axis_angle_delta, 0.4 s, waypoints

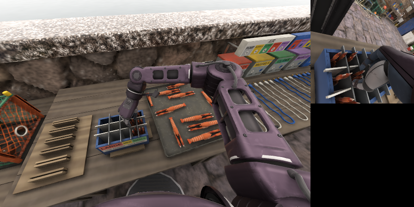R 367 95 119, 1 5 -100, -84 54 2, 15, tips 12 21 105, 13 59 106, 5 37 59, -8 34 53, -18 33 48. Base. Head -1 50. Camera 128 -3 522, 64 -2 -77, -3 -100 0

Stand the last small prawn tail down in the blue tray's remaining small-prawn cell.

position: 0.0 -0.1 0.4; gripper: 1.9; thumb: 0.0 -0.3 0.0; index: 0.0 0.3 0.0; middle: 0.0 0.0 0.3; ring: 0.0 0.0 0.2; little: 0.1 0.0 0.2
base: 0.0 0.0 0.0
